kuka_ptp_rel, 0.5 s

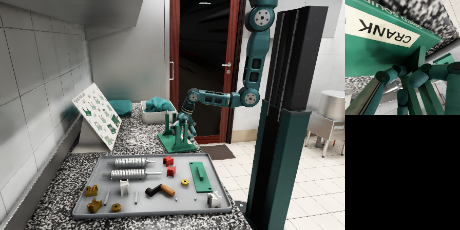R joints 17 -5 102 -2 -75 -106, 416 -17 879, 29 54 -79, -19 84 50, 14, tips 0 2 152, 17 10 112, -21 12 116. Torso joints 811. Base. Camera 620 914 1358, -17 -93 -33, -98 17 1

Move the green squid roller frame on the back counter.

PTP_REL {A1 5.09, A2 1.52, A3 -0.30, A4 2.18, A5 -1.20, A6 -5.20}
GRIP(21.9)
SET_middle({middle_x 4.3, middle_y -2.4, middle_z -3.5})
SET_base({forward 0.0, left 0.0, turn_left 0.07})
